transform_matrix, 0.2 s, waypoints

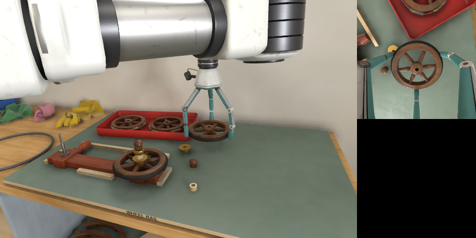R 625 -319 79, 0 -1 -100, 61 -79 1, 143, tips 0 -77 199, 69 39 200, -67 39 200. Base. Camera -74 -492 415, 86 34 -38, 35 -94 -6
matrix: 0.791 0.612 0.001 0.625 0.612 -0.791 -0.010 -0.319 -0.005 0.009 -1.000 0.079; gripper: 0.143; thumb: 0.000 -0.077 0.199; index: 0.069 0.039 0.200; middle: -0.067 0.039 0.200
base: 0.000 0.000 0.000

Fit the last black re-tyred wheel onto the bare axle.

matrix: 0.831 0.556 -0.008 0.593 0.556 -0.831 -0.004 -0.264 -0.009 -0.001 -1.000 0.092; gripper: 0.129; thumb: 0.000 -0.059 0.201; index: 0.044 0.025 0.203; middle: -0.041 0.024 0.202
